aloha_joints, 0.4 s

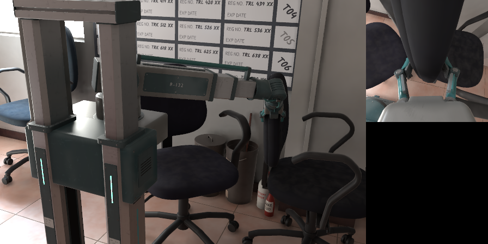R joints 47 81 62 62 43 -61 -79, 602 -394 768, 70 12 -71, 26 -96 9, 64. Torso joints 528. Base. Camera -913 -649 1282, 86 38 -34, 41 -91 1
[0.821, 1.416, 0.062, 0.062, 0.746, -1.061, -1.385, 0.67, 0.528, 0.000, 0.000, 0.000]

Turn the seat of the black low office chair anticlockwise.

[0.992, 1.434, 0.100, 0.100, 0.781, -1.427, -1.741, 0.57, 0.528, 0.000, 0.000, 0.000]
